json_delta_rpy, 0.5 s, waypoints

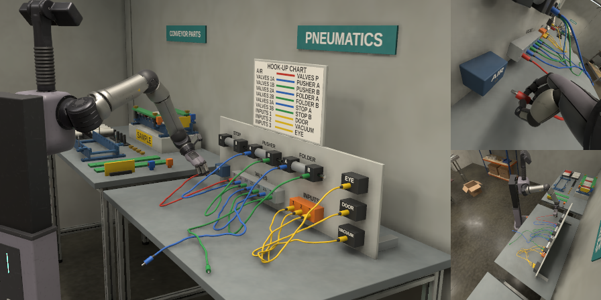R 519 -361 901, 31 -20 -93, -53 -85 0, 2, tips 14 28 90, 16 48 92, 6 38 52, -8 35 47. Base. Camera -1214 -1454 1488, 84 49 -23, 50 -87 1

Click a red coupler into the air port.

{"arm": {"position": {"x": 12.1, "y": -8.0, "z": -0.2}, "grip": 0.00, "thumb": {"thumb_x": 3.2, "thumb_y": 22.7, "thumb_z": -15.3}, "index": {"index_x": 5.1, "index_y": -22.1, "index_z": -16.7}, "middle": {"middle_x": 0.0, "middle_y": 0.0, "middle_z": -0.1}, "ring": {"ring_x": 0.1, "ring_y": -0.8, "ring_z": 0.7}}, "base": {"forward": 0.1, "left": -0.1, "turn_left": 0.0}}
